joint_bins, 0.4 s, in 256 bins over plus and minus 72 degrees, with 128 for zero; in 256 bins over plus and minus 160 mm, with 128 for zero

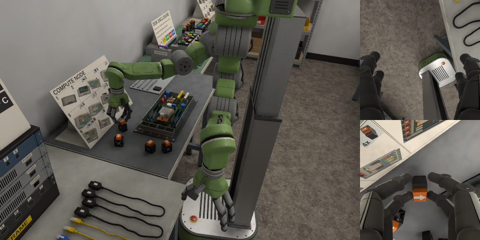R joints -28 25 27 44 141 117 -57, 550 53 54, 0 0 -100, -70 -72 0, 25, tips 18 -20 146, 18 21 147, -18 19 147, -18 -20 147. L joints 85 -15 76 55 68 -157 127, 115 607 179, 0 0 -100, 81 -58 0, 126, tips 18 74 147, 18 -74 147, -18 -74 147, -18 74 147. Torso joints 757. Base. Camera 157 1145 863, 8 -81 -58, -99 -12 4

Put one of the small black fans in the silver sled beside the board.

128 128 129 128 127 129 128 0 128 146 119 128 103 115 128 101 113 128 155 114 128 128 128 128 128 128 128 255 128 128 128 128 128 128 128 128 128 128 128 128 128 128 128 128
